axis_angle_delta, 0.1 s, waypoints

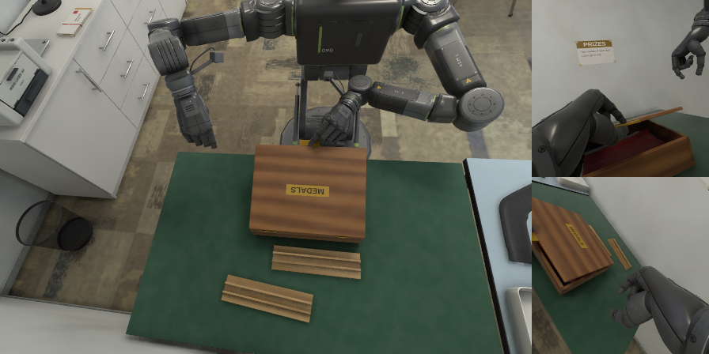R 488 -348 234, 0 0 -100, 91 42 0, 17, tips 15 24 124, 15 69 125, 6 43 74, -10 41 66, -21 39 60. L 438 -77 154, 58 -62 -53, -67 0 -74, 0, tips 14 -35 124, 17 -52 125, 6 -45 63, -10 -43 56, -22 -42 51. Base. Camera 878 -87 835, -42 -15 -89, -11 99 -11

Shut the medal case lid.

right position: 0.0 0.0 0.0; rotation: -0.35 0.44 -0.83 0.2; gripper: 1.6; thumb: 0.0 0.0 0.0; index: 0.0 -0.1 0.0; middle: 0.0 0.0 0.0; ring: 0.0 0.0 0.0; little: 0.0 0.0 0.0
left position: -1.1 0.1 -4.4; rotation: 0.06 -1.00 -0.01 3.6; gripper: 0.1; thumb: 0.4 -0.9 -0.3; index: 0.1 0.6 -0.2; middle: 0.0 0.0 0.0; ring: 0.0 0.0 0.0; little: 0.0 0.0 0.0
base: 0.0 0.0 0.0
